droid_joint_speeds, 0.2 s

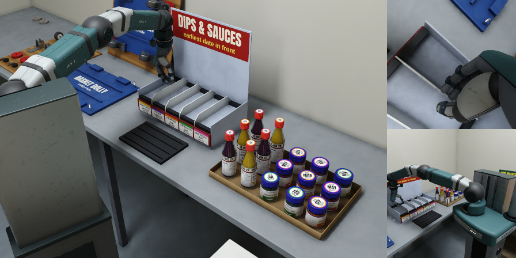R joints 63 71 38 71 -77, 336 -599 143, -58 -15 -80, 78 19 -60, 13, tips 15 33 124, 24 61 126, 6 60 125. Torso joints 742. Base. Camera -999 79 963, 70 -41 -58, -52 -85 -3

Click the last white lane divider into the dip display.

[0.06, -0.06, 0.13, -0.08, 0.02, 0.86, 0.000, 0.000, 0.000, 0.000, 0.000, 0.000, 0.000, 0.000, 0.000, 0.000, 0.000, 0.000, 0.00]
